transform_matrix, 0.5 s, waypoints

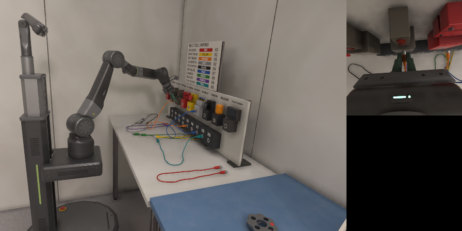R 709 213 1029, 50 1 -86, 2 -100 0, 12. Base. Camera 106 -1295 1328, 36 90 -25, 93 -35 7
matrix: 0.864 0.021 0.502 0.709 0.018 -1.000 0.011 0.213 0.502 0.000 -0.865 1.029; gripper: 0.012
base: 0.000 0.000 0.000

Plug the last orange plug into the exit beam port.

matrix: 0.864 0.021 0.503 0.707 0.018 -1.000 0.011 0.213 0.503 -0.001 -0.864 1.030; gripper: 0.029
